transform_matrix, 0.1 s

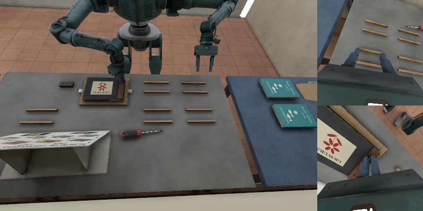R 460 -85 921, 0 -1 -100, -80 60 0, 8. L 453 364 999, 70 1 -71, 1 -100 -1, 60. Base. Camera 1033 54 1583, -51 8 -85, 4 100 7
right matrix: -0.596 -0.803 -0.004 0.460 -0.803 0.596 -0.008 -0.085 0.009 -0.002 -1.000 0.921; gripper: 0.008
left matrix: 0.711 0.013 0.703 0.453 0.003 -1.000 0.015 0.364 0.703 -0.008 -0.711 0.999; gripper: 0.060
base: 0.000 0.000 0.000

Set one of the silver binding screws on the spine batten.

right matrix: -0.911 -0.413 0.000 0.461 -0.413 0.911 0.000 -0.085 0.000 0.000 -1.000 0.919; gripper: 0.000
left matrix: 0.712 0.013 0.702 0.453 0.004 -1.000 0.015 0.365 0.703 -0.008 -0.712 0.999
